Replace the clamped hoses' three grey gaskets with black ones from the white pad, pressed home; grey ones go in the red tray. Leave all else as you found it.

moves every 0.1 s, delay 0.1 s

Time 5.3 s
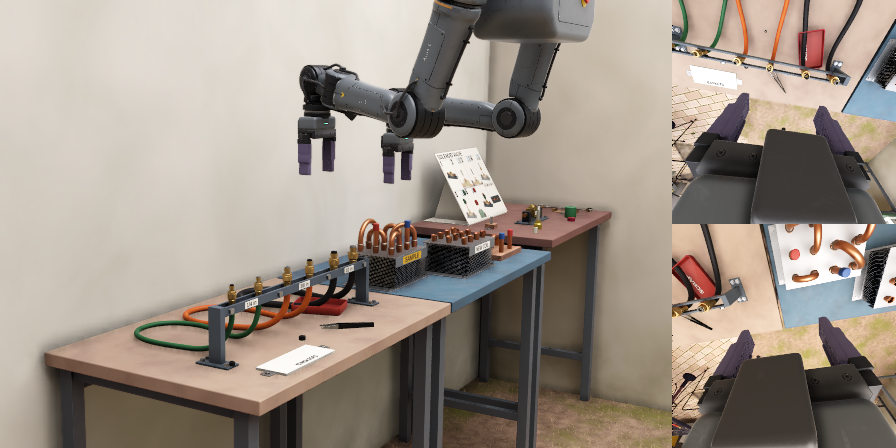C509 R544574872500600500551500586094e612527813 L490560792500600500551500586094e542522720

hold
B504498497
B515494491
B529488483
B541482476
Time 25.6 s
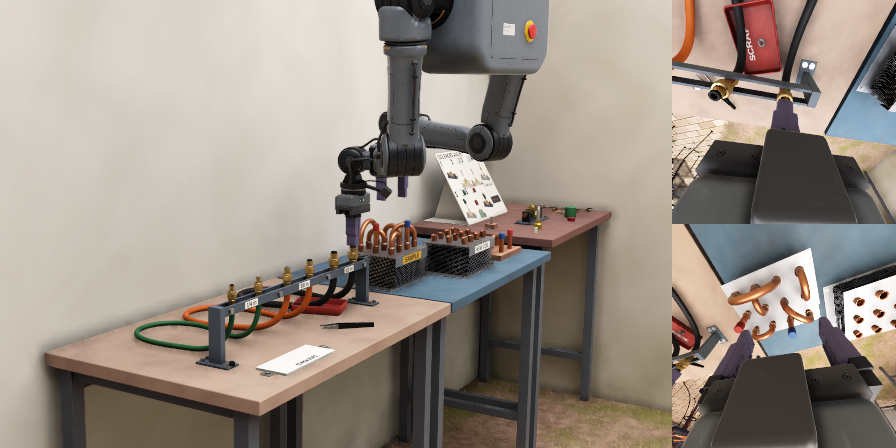C509 R543591912500600500563500577094e601544844 L513610826500600499551500586000e538545750

L492481491
L487479480e469501472
L480484466e475501462
L475491457e484501460
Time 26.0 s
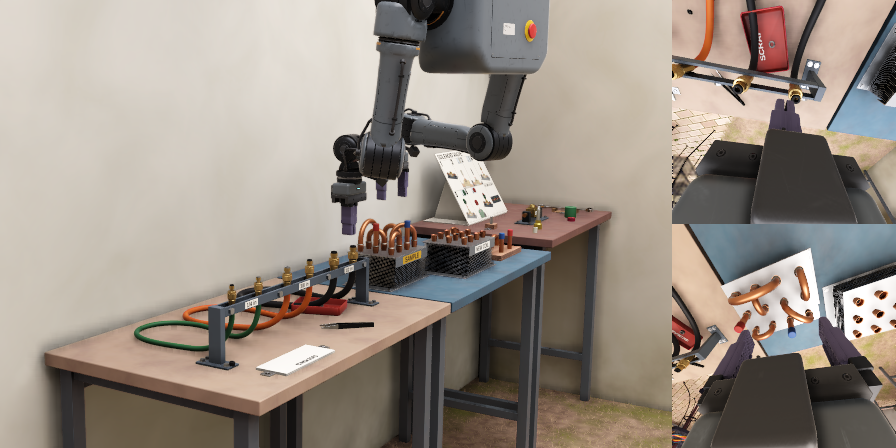C509 R542591912500600500563500577094e601544844 L509601820500600500551501586009e526545743

L473497455e495501460
L473501455e509500462
L472504454e518500467
L472506454500500500500e521500474
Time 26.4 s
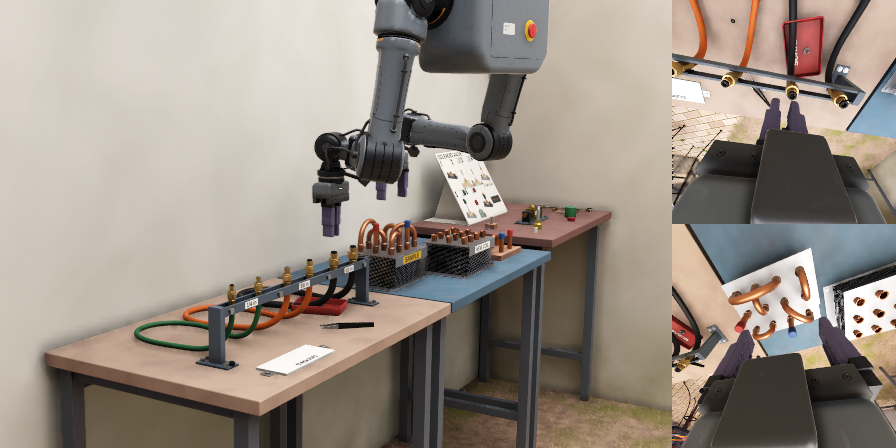C509 R542591912500600500563500577094e601544843 L497600800500600500551500586014e524545726

L472508455
L473508456
L473509456
L473510456
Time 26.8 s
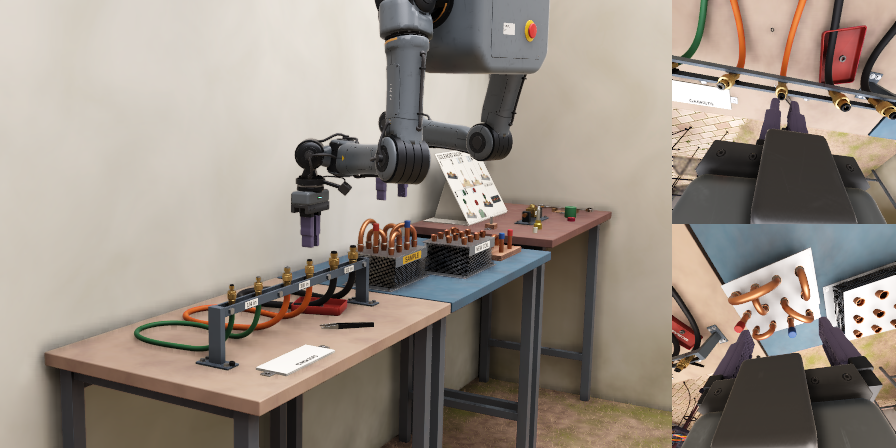C509 R543591912500600500563500577094e601544843 L485603780501600500551500586014e535545717

L476510460
L479509466
L485507477
L492505487
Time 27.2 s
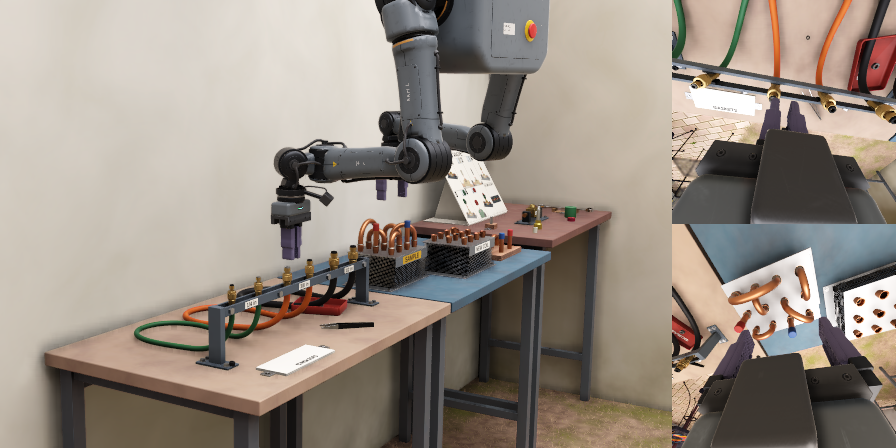C509 R542591912500600500563500577094e601544843 L475607763500600500551500586014e546545721

L497503495
L499501499
hold
hold
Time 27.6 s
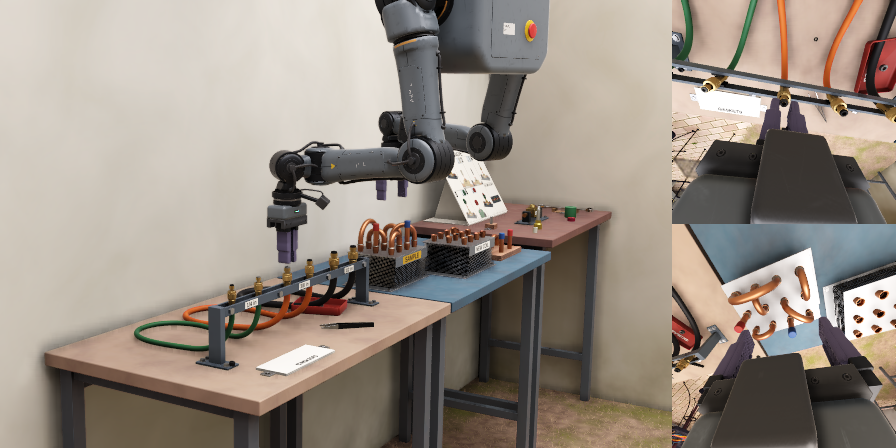C509 R542591912500600500563500577094e601544843 L474608761500600500551500586014e548545723

L500504500
L499507500
L500508501
L500508501
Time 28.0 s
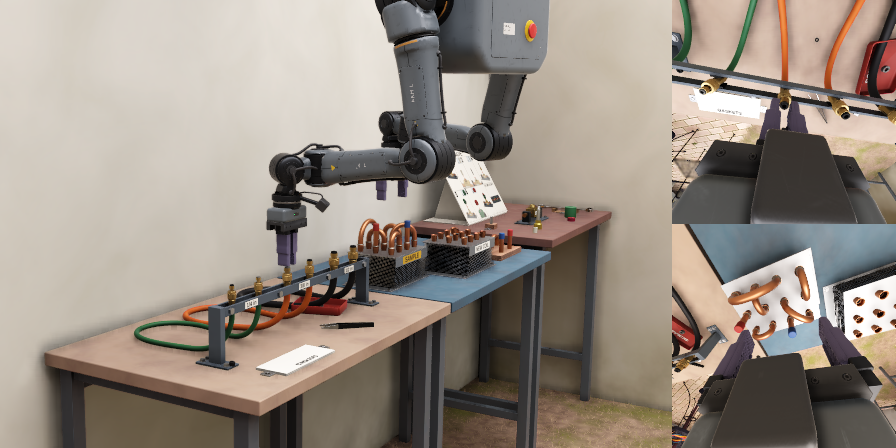C509 R542591912500600500563500577094e601544844 L474611761500600500551500586014e549545726

L500505500
hold
hold
L500502500500500500486
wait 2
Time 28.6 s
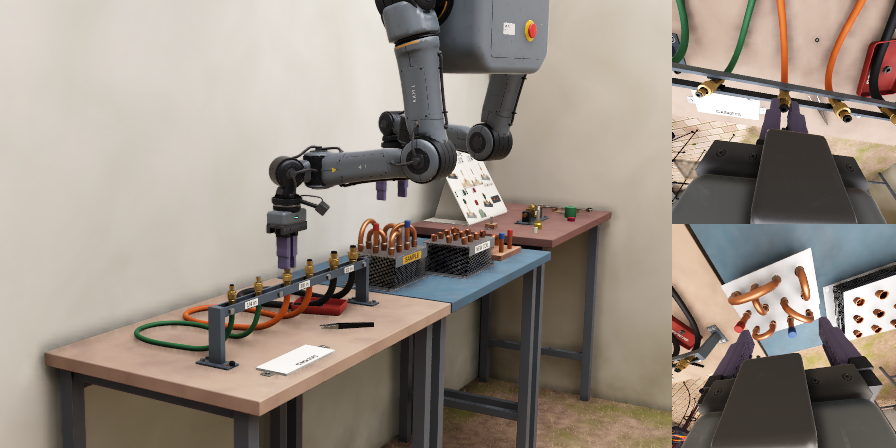C509 R542591912500600500563500577094e601544844 L474612761500600500551500586014e550545728

hold
hold
hold
hold
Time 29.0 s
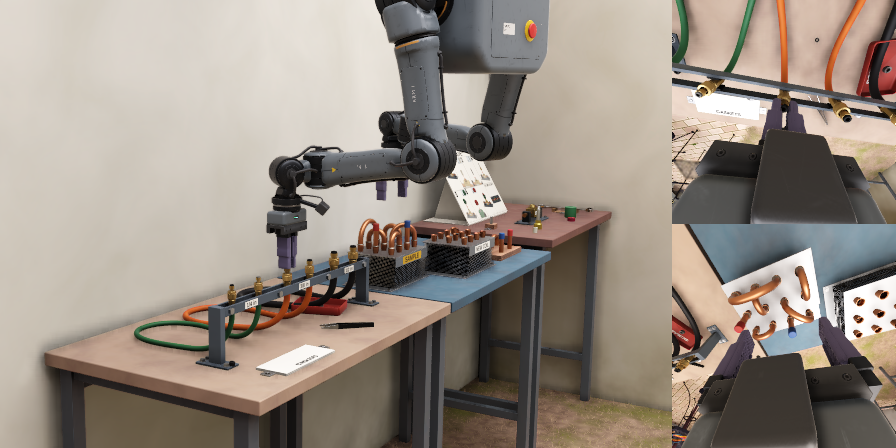C509 R542591912500600500563500577094e601544843 L474612761500600500551500586010e550545728

Le505499499
Le508498495
hold
Le507499495
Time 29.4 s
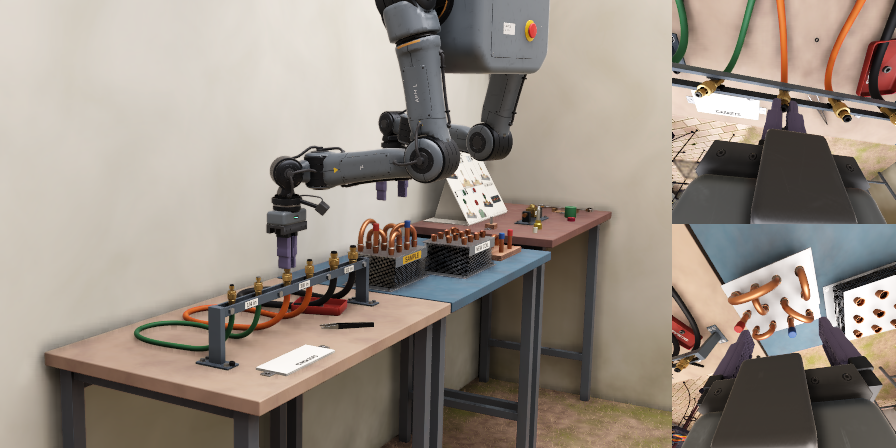C509 R543591912500600500563500577094e601544843 L474611761500600500551500586010e552545726

hold
Le507498496
hold
hold
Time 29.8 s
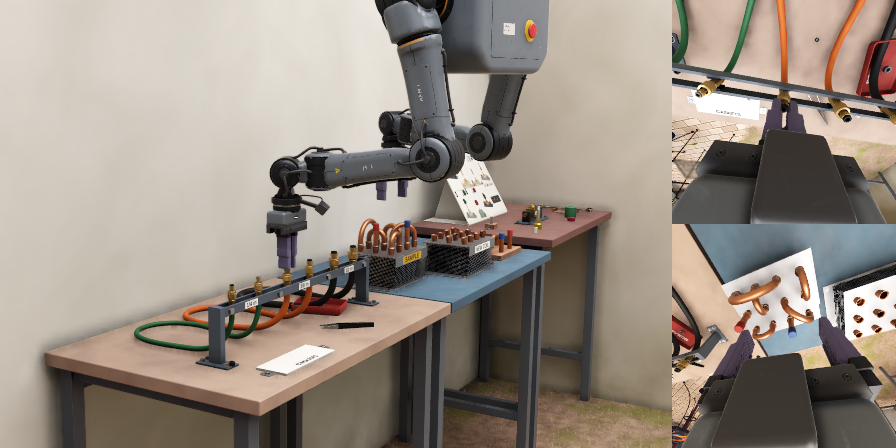C509 R543591912500600500563500577094e601544843 L474611761500600500551500586010e554544724

hold
Le504499497
hold
L499499500
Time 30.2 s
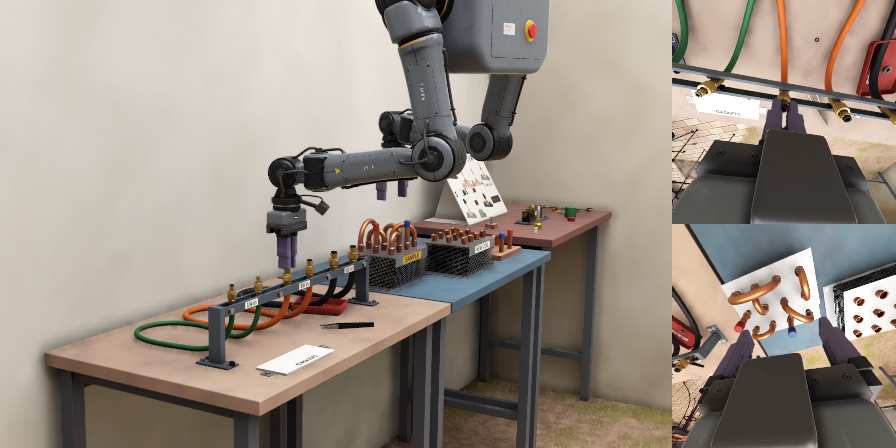C509 R543591912500600500563500577094e601544843 L474611761501600500551500586010e555544724

L499495500
L498489501
L496483501
L497479507
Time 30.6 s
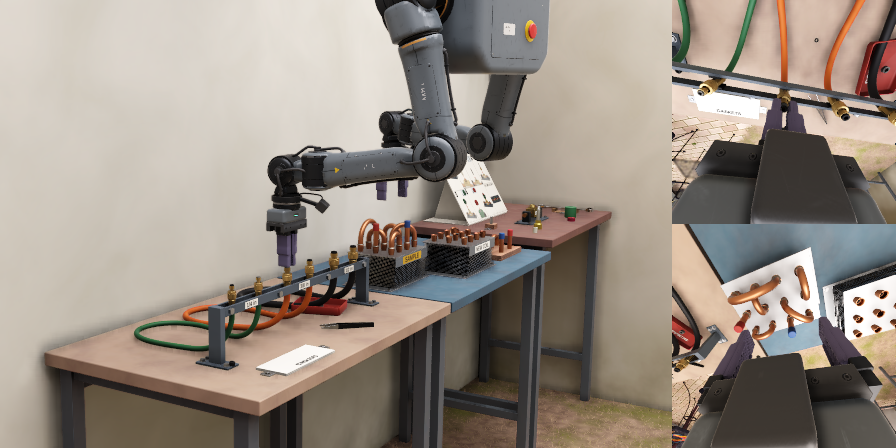C509 R543591912500600500563500577094e601544844 L473609761500600500551500586010e555544724

L501480515e494502503
L504484527499500498500e488503504
L506494539498500497500e480504505
L510506545498499497500
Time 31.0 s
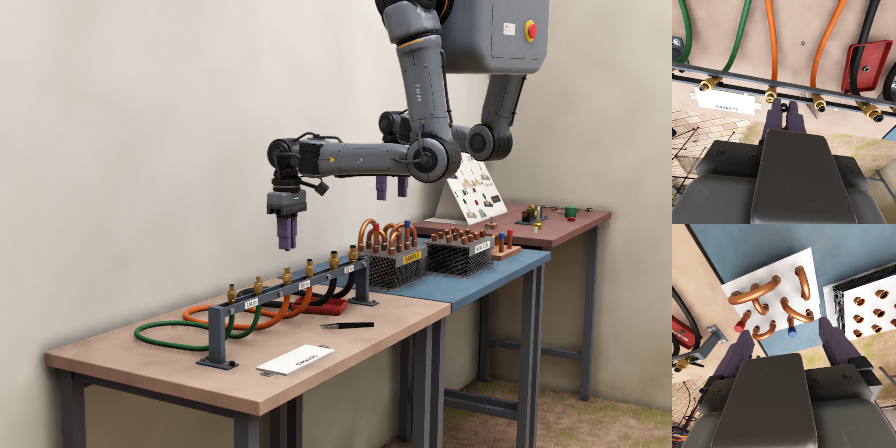C509 R543591912500600500563500577094e601544844 L474601770502600499551500586010e552545724

L512515544499500497500
L514522542499500497500
L515526541499500497500
L516528538499500498500
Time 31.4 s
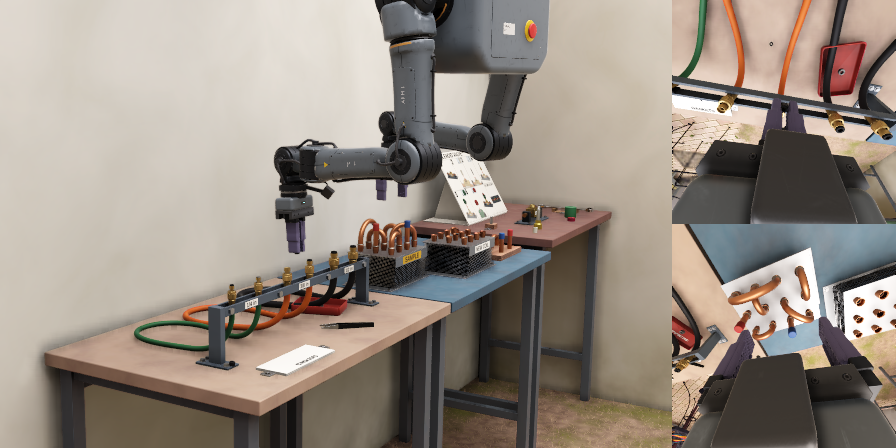C509 R542591912500600500563500577094e601544844 L479609789506600496551501586010e542546728

L517529537499500498500
L518530535499500498500
L519531534500500498500
L521532532500500498500
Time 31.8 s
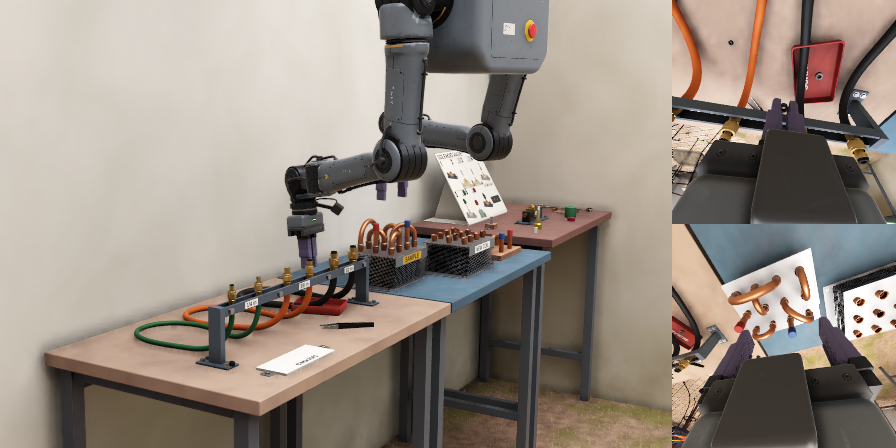C509 R542591912500600500563500577094e601544844 L486622805509599494551501586010e536546737

L522533531500500498500
L519533526500500499500
L516531518
L511525510500500500500
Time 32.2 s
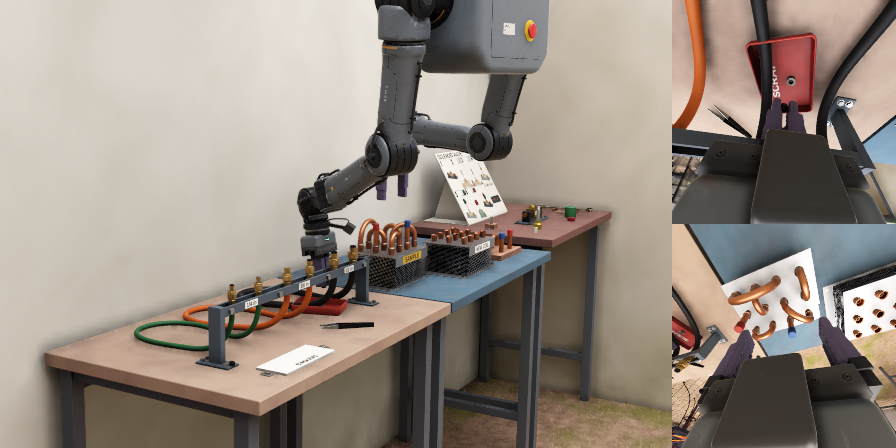C509 R542591912500600500563500577094e601544844 L496638818512599493551500586010e531544752

L506517503
L502509501
hold
L500500500
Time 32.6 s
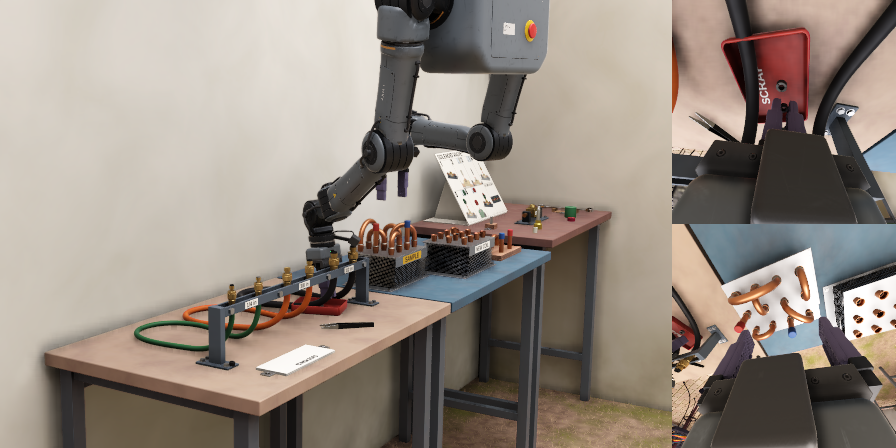C509 R542591912500600500563500577094e601544843 L497643819512599493551500586010e530543755

L500500500
hold
L501505500
L502513499
L502515498
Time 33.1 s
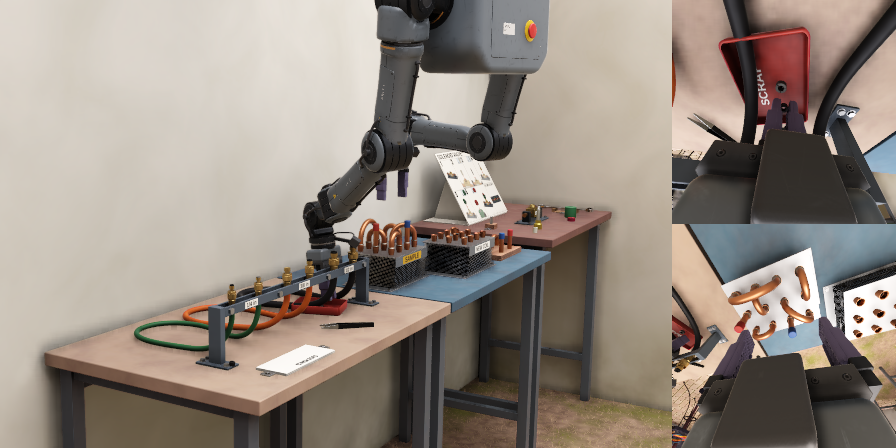C509 R542591912500600500563500577094e601544843 L498645819512599493551500586010e530543756

L501510499500500499500
L501505500500500499510
L500502501500500500507
hold
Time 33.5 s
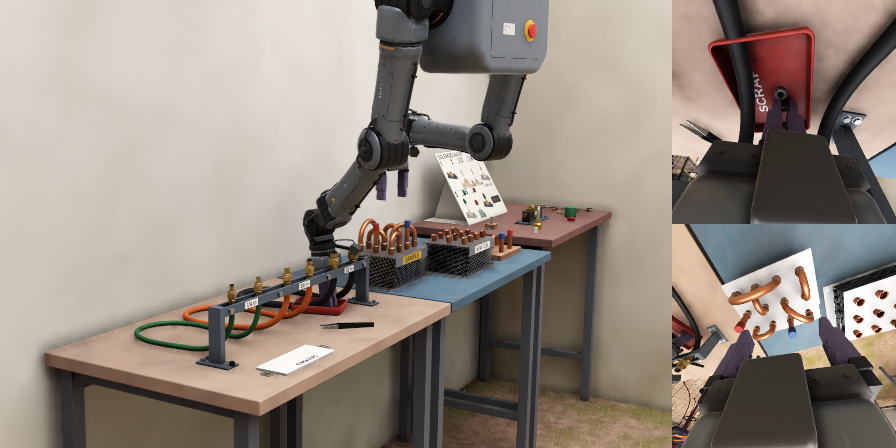C509 R542591912500600500563500577094e601544843 L498649819512599493551500586010e528542759

hold
hold
hold
hold
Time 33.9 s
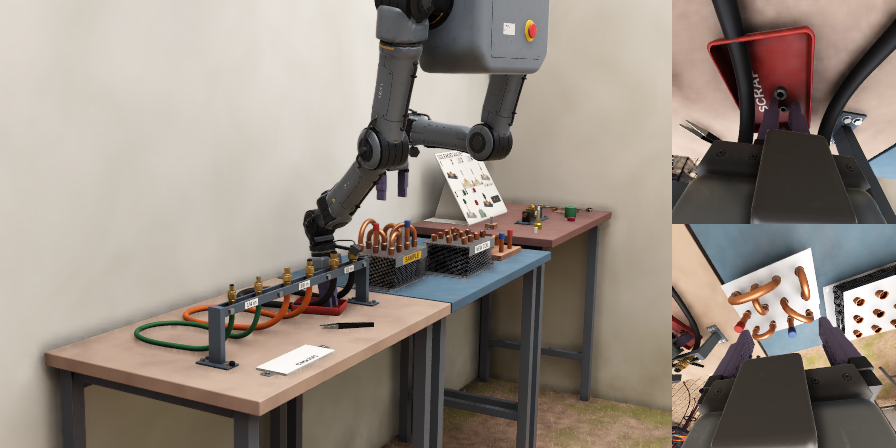C509 R542591912500600500563500577094e601544844 L498649819512599493551500586017e528542759

hold
L499494500
L498486500500500500503
L493475499501500501500
L488466497502500503500
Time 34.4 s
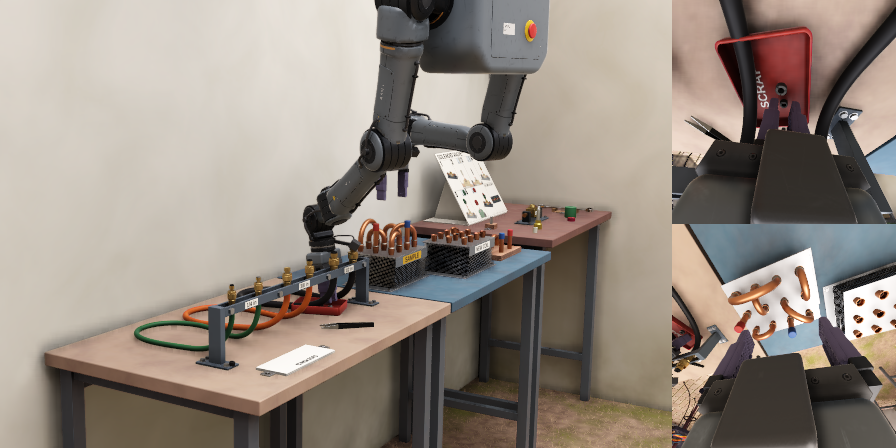C509 R543591912500600500563500577094e601544844 L497643819512599494551500586017e530543755

L483460490502500505500
L480459485503500507500
L478461478505500509500
L478464471505501509500
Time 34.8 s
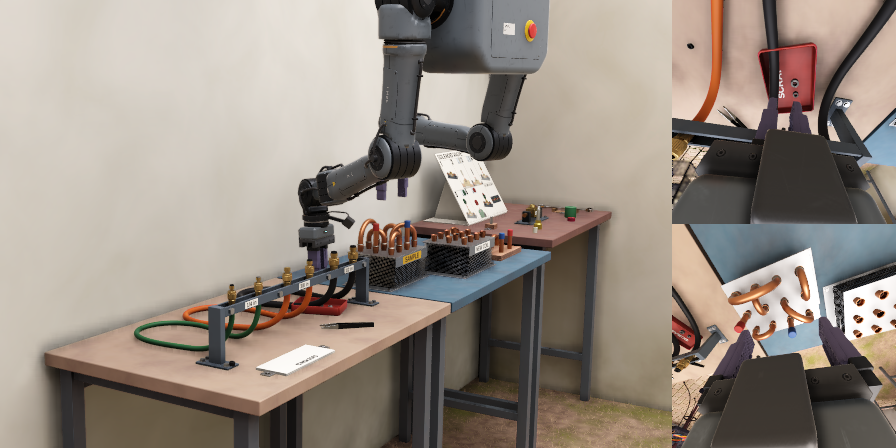C509 R542591913500600500563500577094e601544843 L488625813501600499550500586020e534546739

L480468465505501509500
L481471463506500510500
L483476459506500511500
L484481456505500510500e513491450
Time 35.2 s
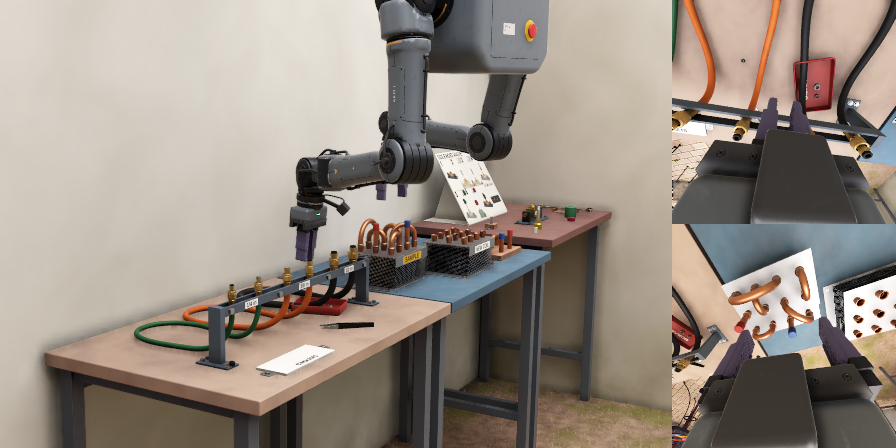C509 R542591912500600500563500577094e601544844 L481613799488599507551500586020e538546724

L486484453505500510500e518488453
L487487452506500510500e525485457
L489492452505500510500e529482463
L488495451505500509500e529481468
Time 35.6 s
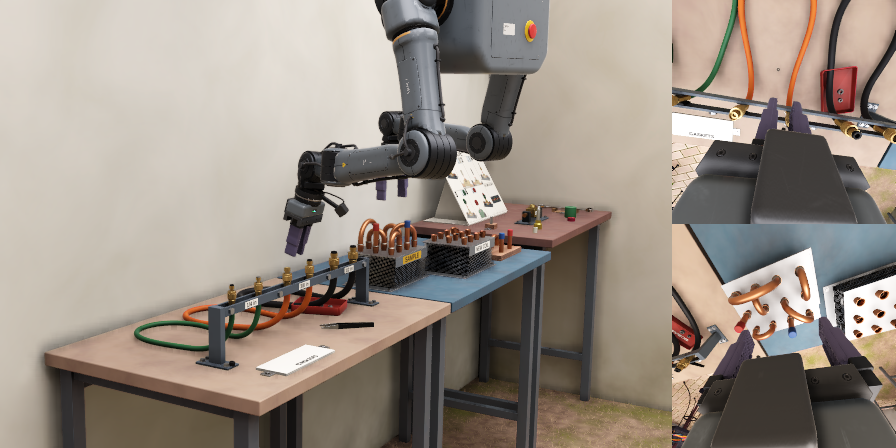C509 R543591912500600500563500577094e601544844 L476607778474595515551501586020e547541704

L489498451505500509500e527480471
L490500450505500509500e524479472
L490503451505500509500
L490507452504500508500
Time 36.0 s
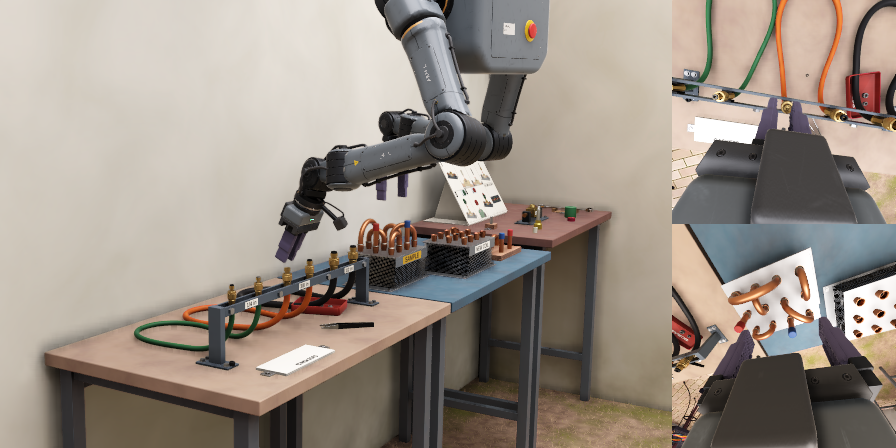C509 R543591912500600500563500577094e601544844 L471606754459589522551502586020e561530688

L490510452504500507500
L489512452504500508500
L489516453504500508500
L488519455504500507500
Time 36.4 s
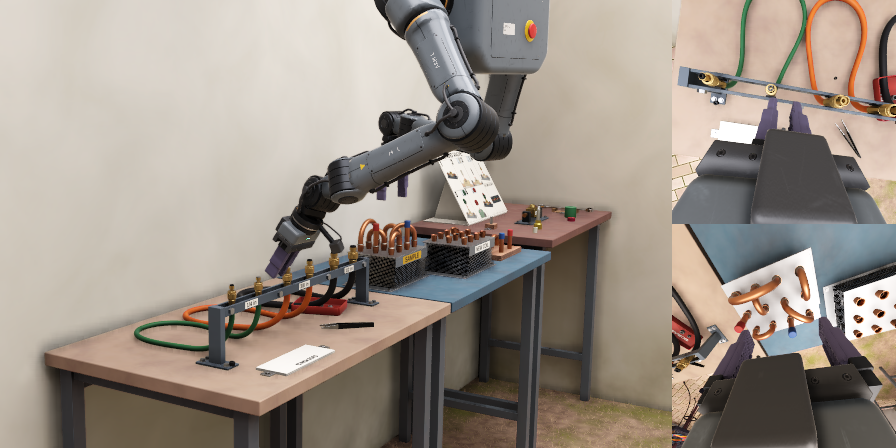C509 R542591912500600500563500577094e601544844 L467611735451583527551503586020e563524681

L487521457504500506500
L486523460504500506500
L484527462503500506500
L483530465503500505500
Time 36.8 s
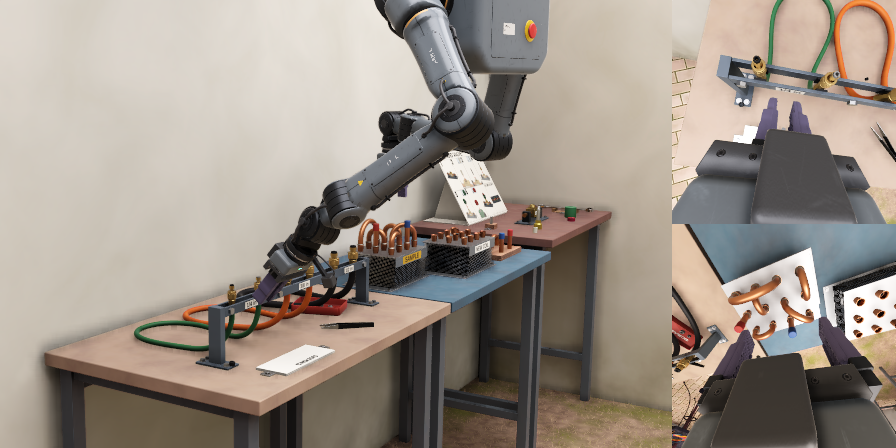C509 R542591912500600500563500577094e601544844 L462621716443576532551502586020e560522678

L481532468503500505500
L480534472502500504500
L480533479501500503500
L482528485501500502500
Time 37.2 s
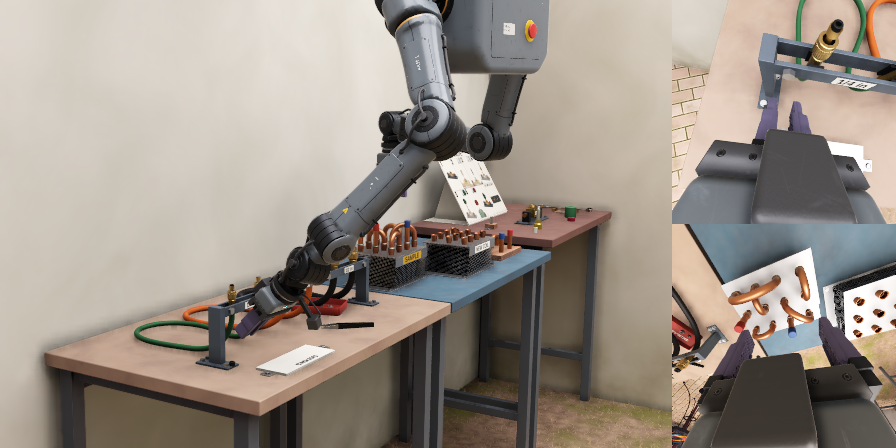C509 R543591912500600500563500577094e601544843 L453635703438570535551502586020e548527680

L489521491
L493513496500499501500
L498507499
hold
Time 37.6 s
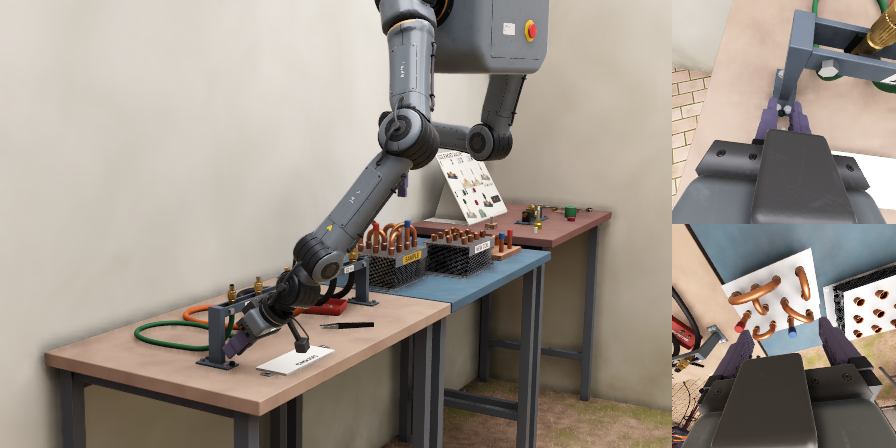C509 R542591912500600500563500577094e601544843 L448643700436568535551503586020e536533686

L500500499
hold
hold
hold
L499503501
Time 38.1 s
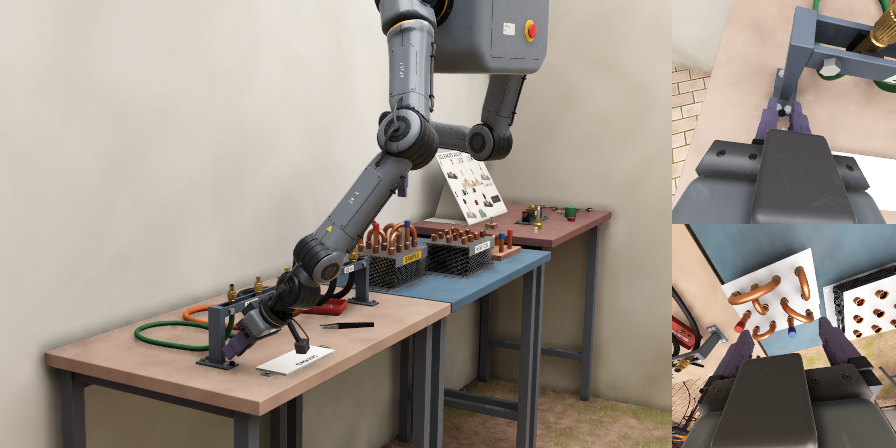C509 R542591912500600500563500577094e601544844 L448643700436569535550503586020e536533686

L497507502
L496508502
L497507501
L499504501
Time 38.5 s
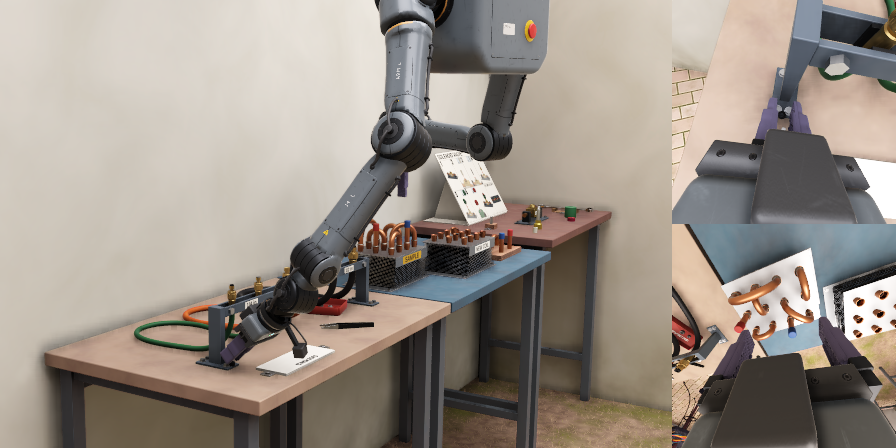C509 R542591912500600500563500577094e601544844 L447646700436568535550503586020e533534688

hold
hold
L500500499500500499480
hold
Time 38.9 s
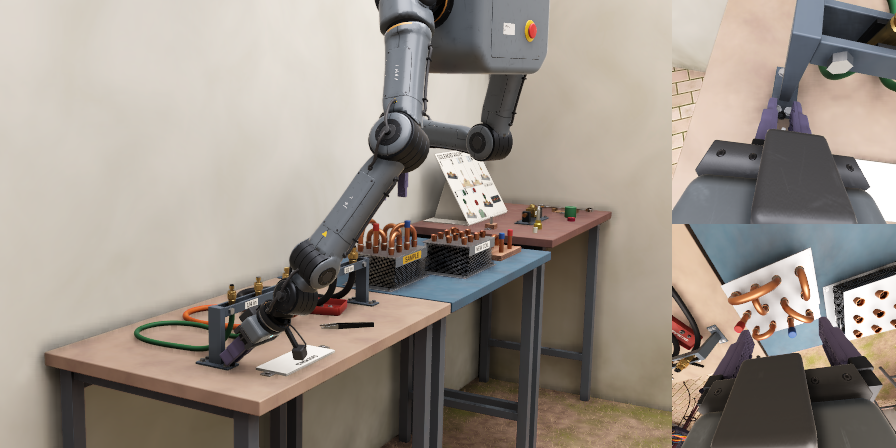C509 R542591912500600500563500577094e601544844 L447647700436569535550503586020e532534689

hold
hold
hold
hold
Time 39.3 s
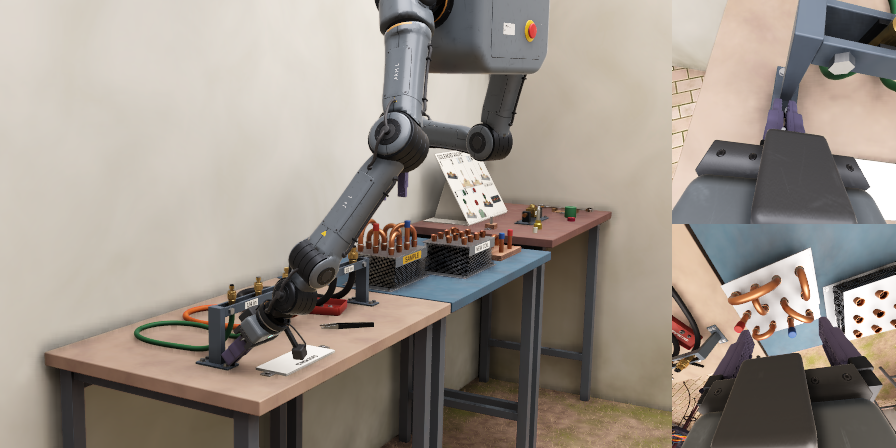C509 R543591912500600500563500577094e601544844 L447647700437569535550502586007e531534688

hold
hold
L502494500
L507487501
L516479507
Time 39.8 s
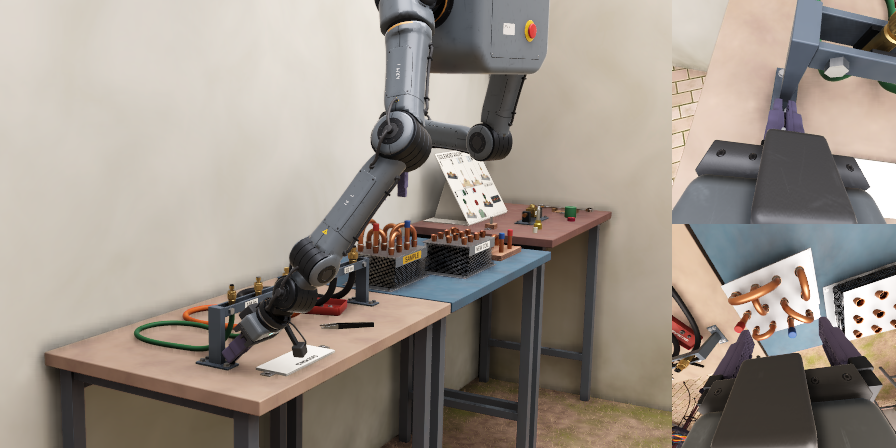C509 R542591912500600500563500577094e601544844 L448644700437569535550502586006e535533686

L522472517500500499500
L525469526499500498500
L525468532499500498500
L523467536499501498500
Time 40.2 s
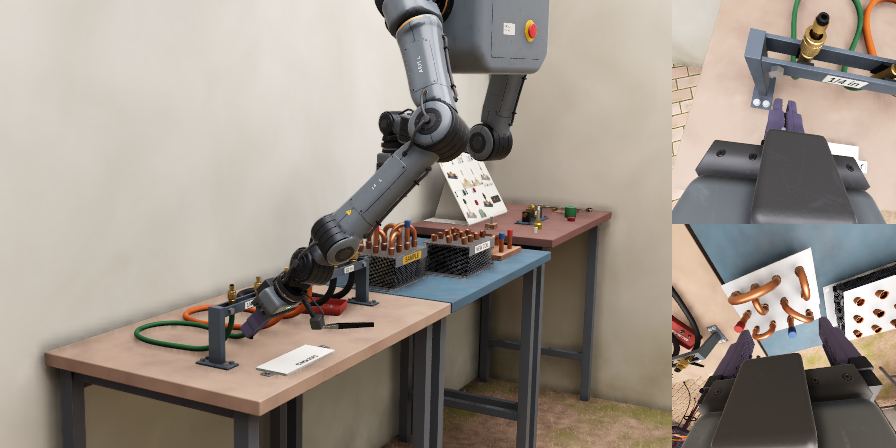C509 R543591912500600500563500577094e601544844 L457633709438571534550502586006e550528682

L519466537499501497500
L514466538499500496500
L511467540499500496500
L510470544499500497500
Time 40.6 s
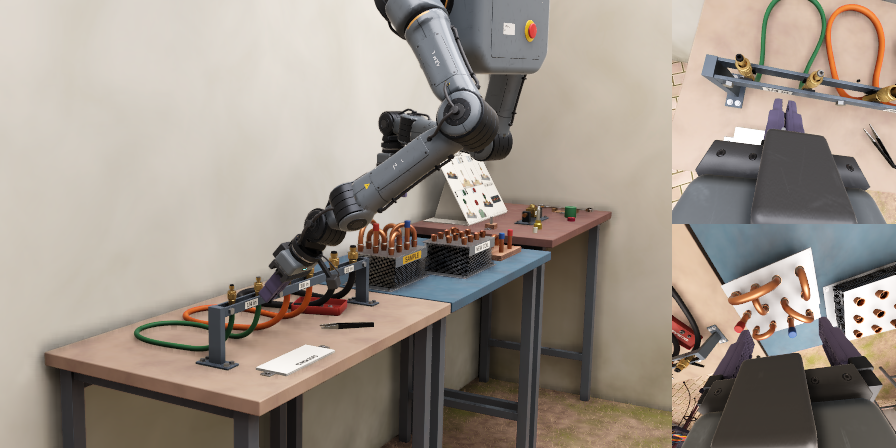C509 R542591912500600500563500577094e601544844 L465616728443576532551501586006e565523681

L509475546499500497500
L509481549499500497500
L509486550
L509492546500500499500
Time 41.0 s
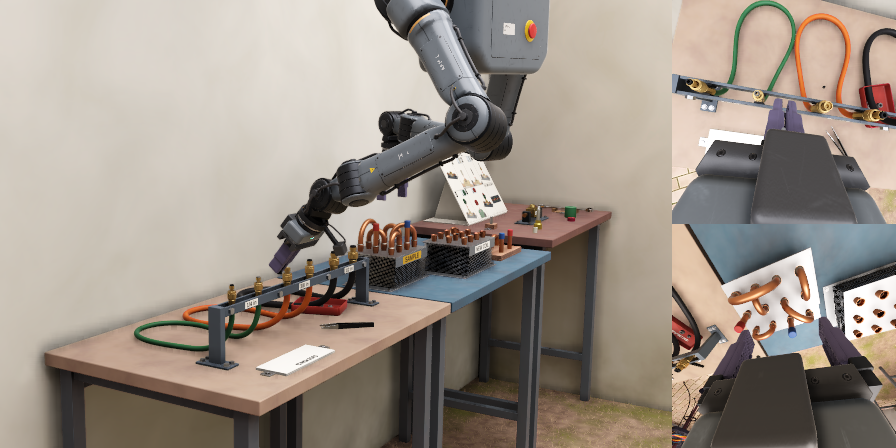C509 R542591912500600500563500577094e601544843 L469607749446578531551501586006e569526688

L508496540500500499500
L505499528
L503502516
L502502507
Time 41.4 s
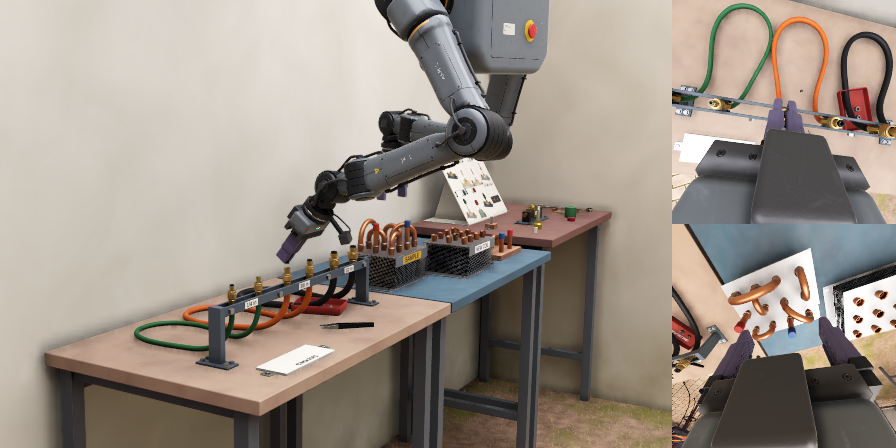C509 R542591912500600500563500577094e601544843 L471606761447579531551500586007e569530694

hold
hold
hold
hold
hold
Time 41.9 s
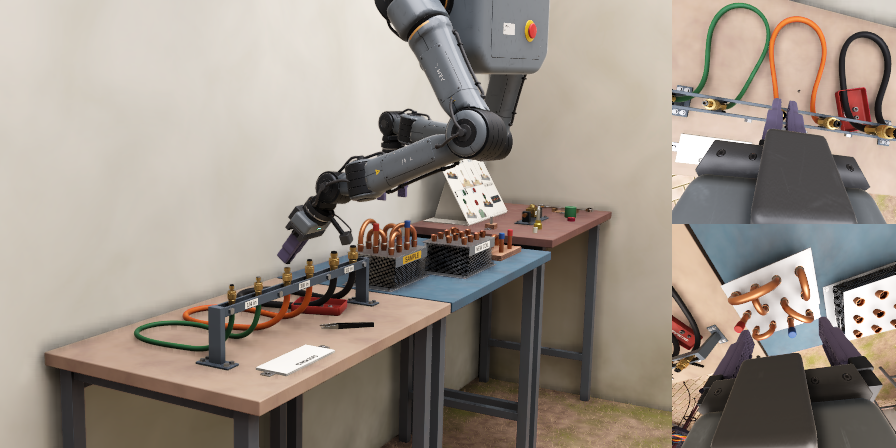C509 R542591912500600500563500577094e601544844 L472606762447579531551500586010e570530695

L499500499
hold
L500500499
hold
hold
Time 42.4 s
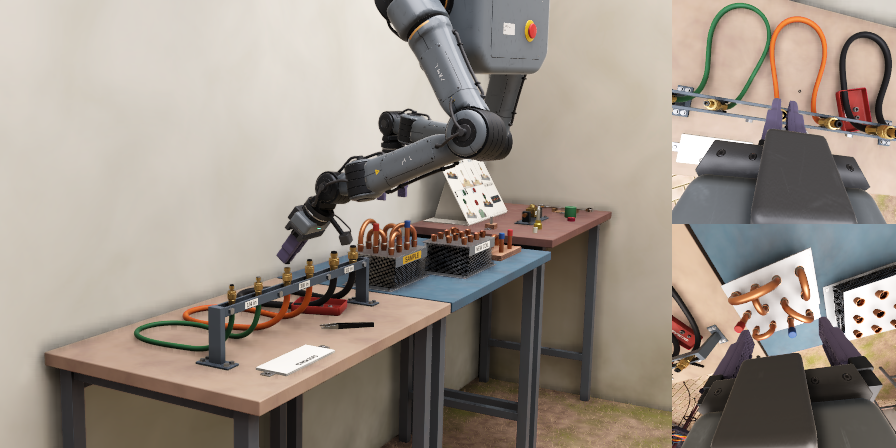C509 R542591912500600500563500577094e601544844 L472606762447579531551500586010e569530695

L500502501
L500504501
L500505500
L500505500
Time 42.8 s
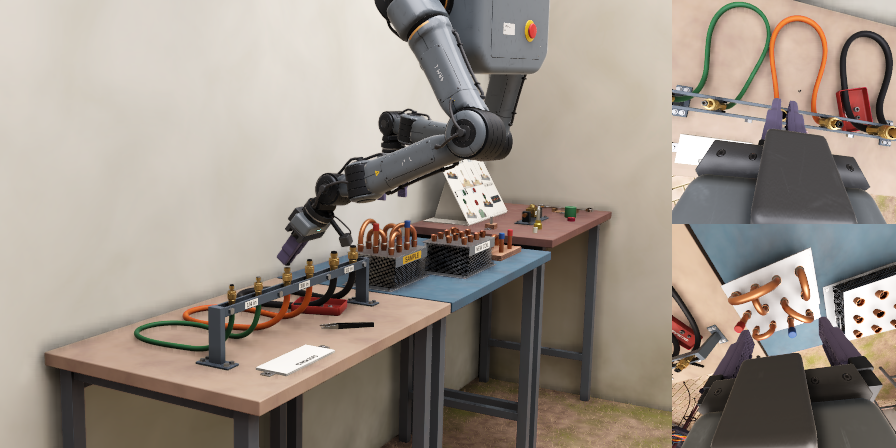C509 R542591912500600500563500577094e601544843 L472607762447579531551500586010e569531695

L500505500
L500504500
L500502500
L500502500500500499500
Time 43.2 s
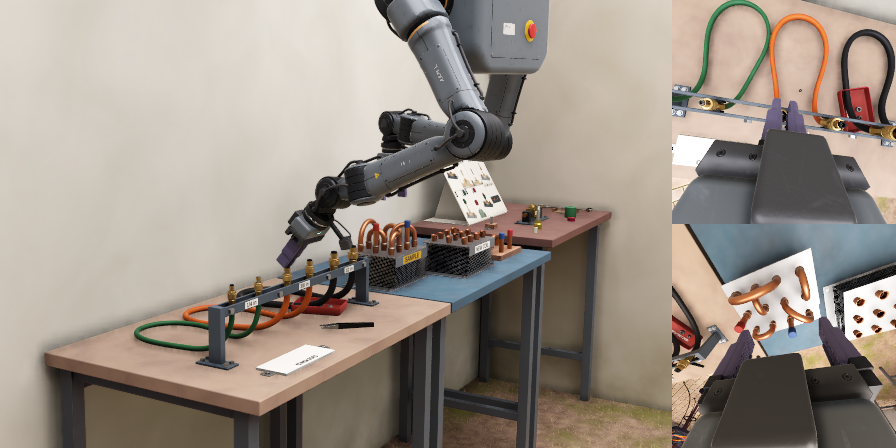C509 R542591912500600500563500577094e601544843 L472609762447579531551500586010e569531696

hold
hold
L500501500500500500510
L500501500500500500506
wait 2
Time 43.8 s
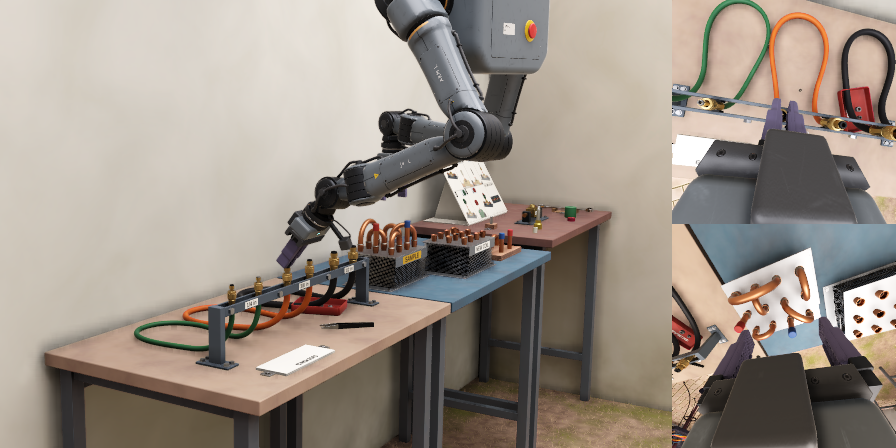C509 R542591912500600500563500577094e601544844 L472609762447579531551500586010e569531696

L500500499
L500495499
L500491500499500499483
L500494500496501494500
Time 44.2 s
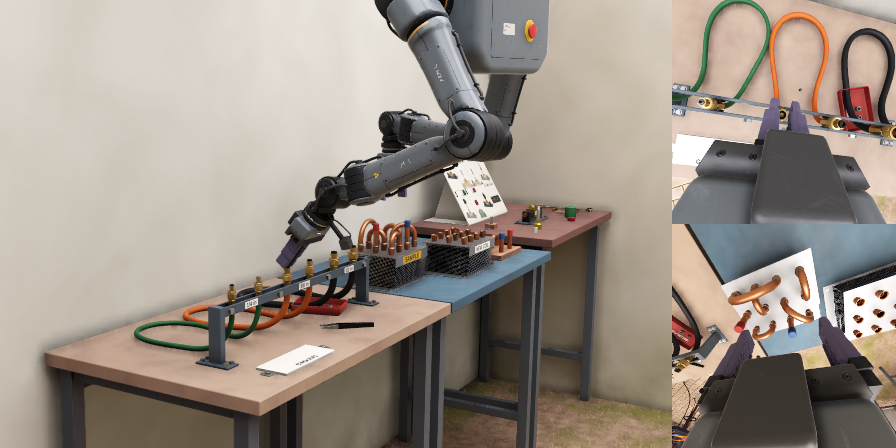C509 R542591912500600500563500577094e601544843 L472609762447579531551500586016e569531696

L501499500493501488500
L501501499491500486500
L502503499491499485500
L502503499491500485500
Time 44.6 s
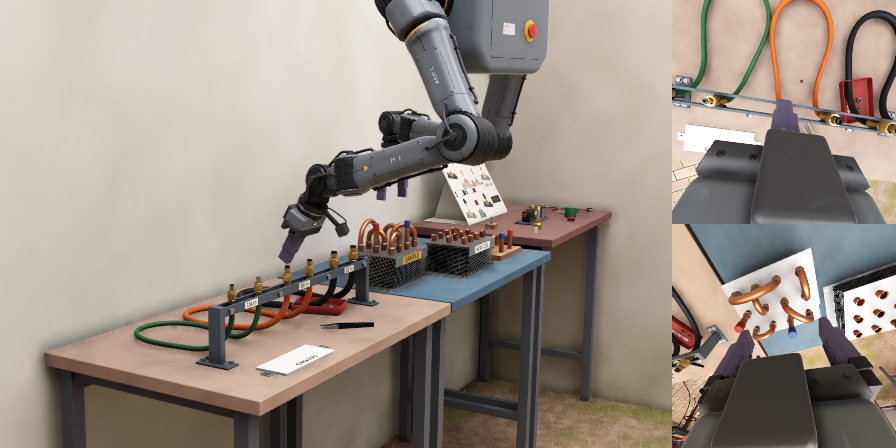C509 R542591912500600500563500577094e601544843 L472607762460588524551500586000e564533697

L501502499491500485500
L502502498490500485500
L503502499490500485500
L502503499491500485500
